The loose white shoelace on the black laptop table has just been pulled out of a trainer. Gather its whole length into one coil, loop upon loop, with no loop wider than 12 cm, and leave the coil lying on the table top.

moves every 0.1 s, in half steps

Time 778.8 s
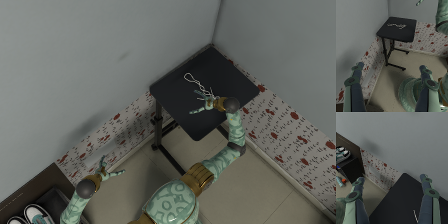C562 R536811427415542532522472594083t500451596i500549597e588849388 L454813355545554572583506444083t500550596i500451597e414840294

R501498498 L501498498
R499496496
R494494495495498506500
R489488491488496514500 L499500496
R483480486478494525500e502498499
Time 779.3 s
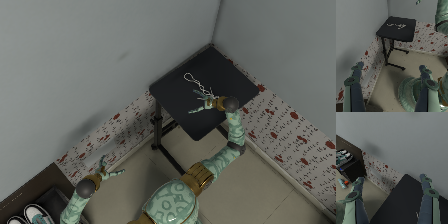C562 R535810426412539529522478595083t500450596i500549597e588849388 L454813355545554571582506444083t500550596i500451597e414840294

R478470484467492535500e507494496
R475462480456488542500e504494499
R477452480444486548500e504494499
R482440481429482555500e504494499
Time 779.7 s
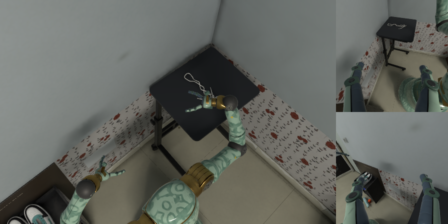C562 R530802422402516512515516598083t500450596i500549597e589848387 L454813355545554571582506444083t500550596i500451597e414840294

R490432486414478562500e504494499
R499424498401474566500e504494499
R513420515389470567500e502492501
R527422534377462569500e506490498
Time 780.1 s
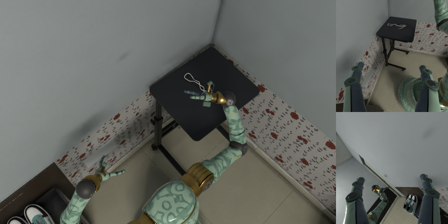C562 R529785422405470498475576560083t500450596i500549597e590846387 L454813355545554572582506444083t500550596i500451597e414840294

R541432559365456572500e506490498
R551448585358452577500e504492499
R555474606353448580500e504488501
R557506625350444585500
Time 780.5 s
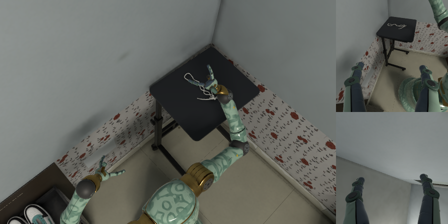C562 R540774441432431525428556459083t500450596i500549597e591844387 L454813355545554572582506444083t500550596i500451597e414840294

R563544638346448593500
R573584643347456603500
R587622636352472610500
R599648614362490611500
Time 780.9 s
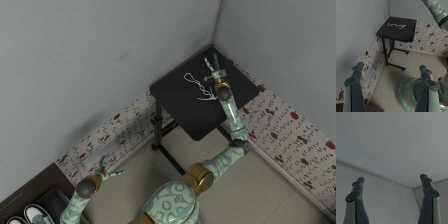C562 R557792473465454582453433442083t500450596i500549597e592843387 L454813355545554571582506444083t500550596i500451597e414840294

R598666583372504610500
R584670550383512604500
R562666519392514598500
R540652494402516590500
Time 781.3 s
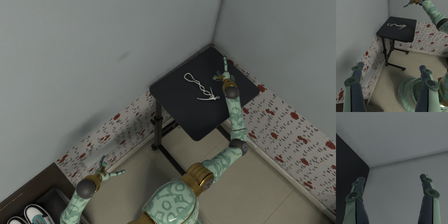C562 R575830486482520596526406524083t500450596i500549597e590847387 L454813355545554571582506444083t500550596i500451597e414840294

R520636475410516582500
R506612465419516571500
R498590459430514559500
R494568458442510549500
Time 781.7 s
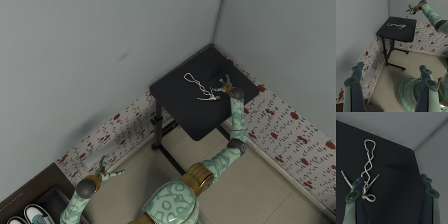C562 R577857480469560573570462561083t500450596i500549597e588849388 L454813355545554571582506444083t500550596i500451597e414840294

R491550463451508540500
R491534469463506530500
R494518479476504518500
R497506489488502508500
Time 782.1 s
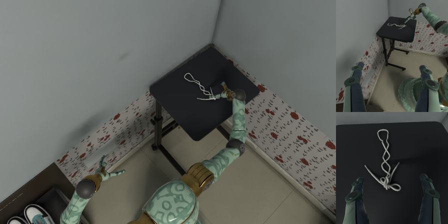C562 R575866473456570556578498563083t500450596i500549597e587850388 L454813355545554571582506444083t500550596i500451597e414840294

R498500494
hold
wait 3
R501496496
R500494494
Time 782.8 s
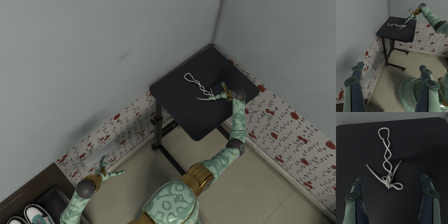C562 R575866473456571555578500563083t500450596i500549597e587850388 L454813355545554571582506444083t500550596i500451597e414840294

hold
hold
R496504499501498502500t500502500i500497500
R492508500501496502500t500512500i500488500
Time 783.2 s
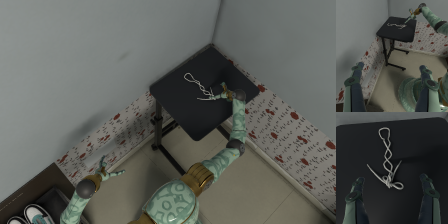C562 R575866472455571555577500563083t500451596i500549597e587851388 L454813355545554571582506444083t500550596i500451597e414840294

R492510500500496500500
R492510500502494499500t500511500i500489500
R489510499t500507499i500490499
R489512499500496500500t500506500i500489500
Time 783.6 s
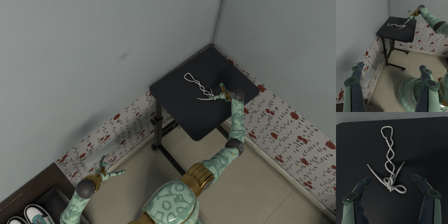C562 R572869473453570553575500566060t500464597i500535597e586851388 L454813355545554571582506444083t500550596i500451597e414840294

R490512501500494500500t500505500i500489500
R492510500t500505500i500488500
R495504497500498500500t500506500i500495500
R497500497t500507500i500495500
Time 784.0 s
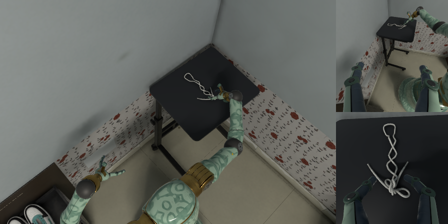C562 R571871474452571552573500568041t500471597i500523597e585852389 L454813355545554571582506444083t500550596i500451597e414840294

Rt500508500i500496500
Rt500503500i500499500
Rt500510498i500483495
R501500498t500503500i500498500
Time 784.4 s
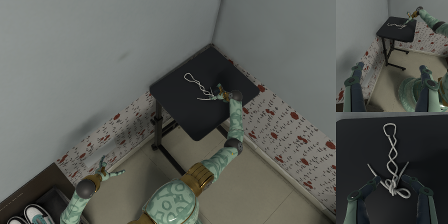C562 R571871474452571552573500568030t500478596i500518596e585852389 L454813355545554571582506444083t500550596i500451597e414840294

R501510498t500514496i500481493
R499520496t500500501i500506502
R499522496
R499518498
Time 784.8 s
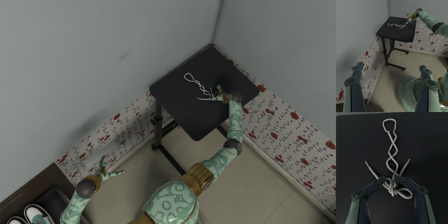C562 R571875474452571552573500568018t500484596i500513596e585853389 L454813355545554571582506444083t500550596i500451597e414840294

R499510498
Ri500502500
hold
hold
Rt500506500i500495500
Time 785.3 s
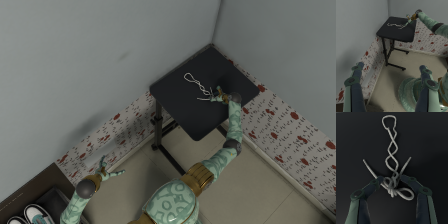C562 R570877474452571552573500568026t500482597i500518597e584854389 L454813355545554571582506444083t500550596i500451597e414840294

hold
Rt500506500i500495500
Rt500506500i500495500
Rt500506500i500495500
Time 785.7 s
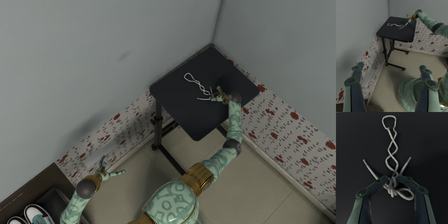C562 R570877474452571552573500568012t500490597i500512597e584854389 L454813355545554571582506444083t500550596i500451597e414840294

Rt500506500i500495500
Rt500506500i500495500
Rt500506500i500495500
Rt500506500i500494500
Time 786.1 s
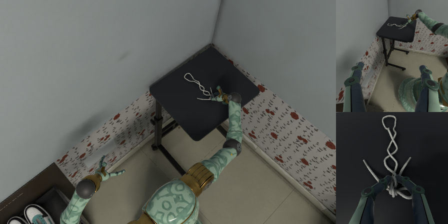C562 R570877474452571552573500568004t500495598i500509598e584854389 L454813355545554571582506444083t500550596i500451597e414840294

Rt500507499i500493499
Rt500507499i500492499
Ri500490498
Rt500508496i500488495
Rt500514493i500481491
Rt500515492i500480490
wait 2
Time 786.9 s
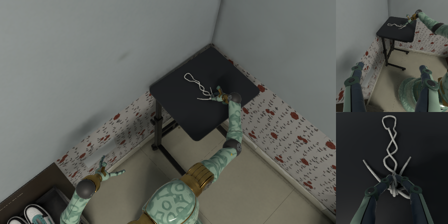C562 R570877474452571552573500568001t500497599i500508599e584854389 L454813355545554571582506444083t500550596i500451597e414840294

R501496496 L501496498
R501486496e498490501 L501488498e502490499
R501472498e494480502 L501474496e503476495
R499460498e493470504 L501462496e504462493
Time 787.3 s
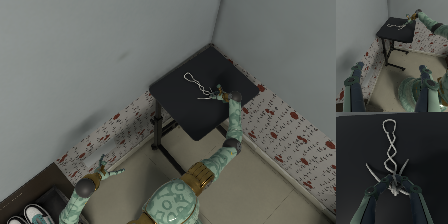C562 R571873474452571552573500568001t500497599i500508599e584852389 L454809355545554572582506444083t500550596i500451597e414837293

R499452496501500502500e493466504 L501452496e503454497
R501448496e493462504 L501448496e504452499
R501450498e495460504 L501452498e504454499
R499458498e495462504 L499460498e505462496
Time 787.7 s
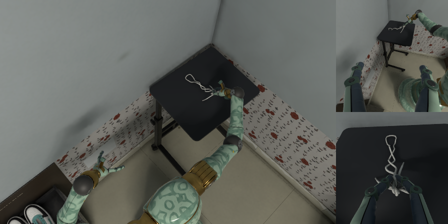C562 R571863474451570552573501568001t500497599i500508599e583843389 L454798355545554571582506444083t500550596i500451597e414827293

R499460498e494462502 L499462496e505464496
R499458496e494462502 L499460496e505462496
R501458496e494462502 L499460498e505460494
R499458496e494460502 L499460498e505460494
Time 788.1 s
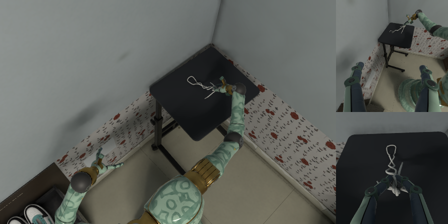C562 R571854474451570552573501568001t500497599i500508599e582835389 L454790355545554572582506444083t500550596i500451597e415818292

R499456498e494458502 L499458496e505458496
R501458498e493460504 L501458496e503460497
R499460498e492462502 L499460498e503460497
R499466496e492464502 L499468498e504466493
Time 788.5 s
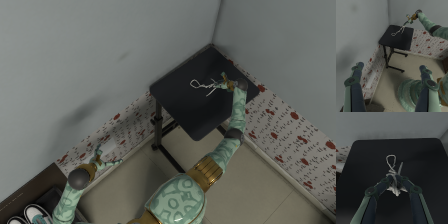C562 R571845474451570552573501568001t500497599i500508599e581827390 L454781355545554571583506444083t500550596i500451597e416809291

R499478496499500498500e490474501 L499480498e505478490
hold
hold
hold
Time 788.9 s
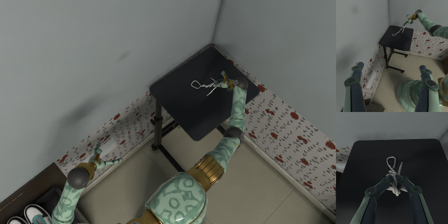C562 R570844474452571552573500568001t500497599i500508599e580823390 L454780355545554571582506444083t500550596i500451597e417806289

hold
hold
hold
R486496488502498501500
R468496476503494503500
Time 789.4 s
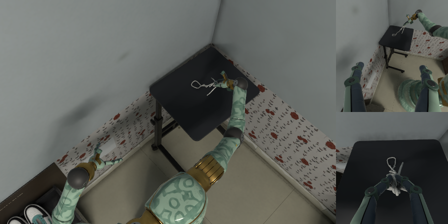C562 R569844473451570552573500569001t500497599i500508599e580824389 L454780355545554571582506444083t500550596i500451597e417806289

R447494464504492505500
R432492454504490507500
R421492447506488506500
R414492443507488508500
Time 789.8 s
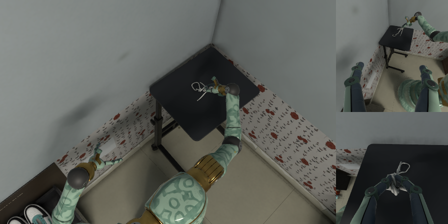C562 R555843464445566550568501574001t500497599i500508599e579834382 L454780355545554571582506444083t500550596i500451597e417806289

R411492441505488509500
R409492442505486509500
R409492442507486508500
R411492441507486508500
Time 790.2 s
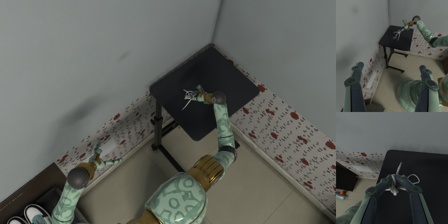C562 R535842452436560547560501580000t500497598i500508599e575842375 L454780355545554571582506444083t500550596i500451597e417806290

R411490441507486508500
R412490443507488508500
R412492443505488509500
R412492443505486509500
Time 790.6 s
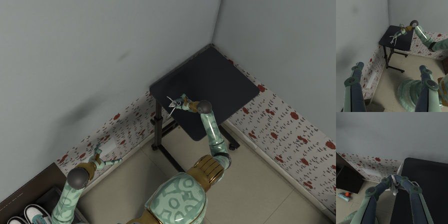C562 R515840440428554543552501585000t500497598i500508599e569848371 L454780355545554571582506444083t500550596i500451597e417806290

R413488441507486508500
R417484440507486508500
R419478439504486505500
R418472437502484501500
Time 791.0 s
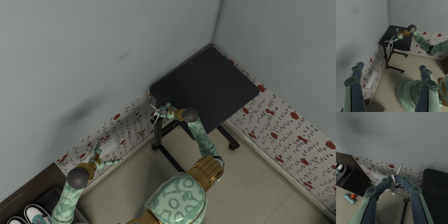C562 R496837427421549537543500590000t500498598i500508599e561851369 L454780355545554572582506444083t500550596i500451597e417806290

R422466436502484499500
R426462435499482496500
R428458434498482494500
R430456434498482494500
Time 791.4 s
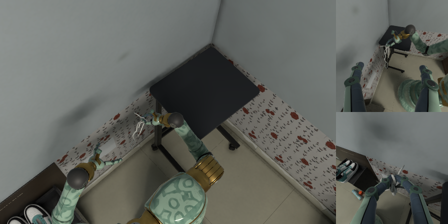C562 R479829413418551527531499595000t500498598i500508599e551851374 L454780355545554572582506444083t500550596i500451597e417806290

R432454433498482492500
R434452434498484492500
R437454438498484494500
R443460444499484496500
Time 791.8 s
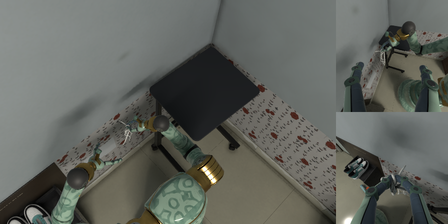C562 R464819399418555516518499598000t500498598i500508599e535846381 L454780355545554572583506444083t500550596i500451597e417806290

R458468456499488496500
R472478471499492496500
R487488485
R498496494
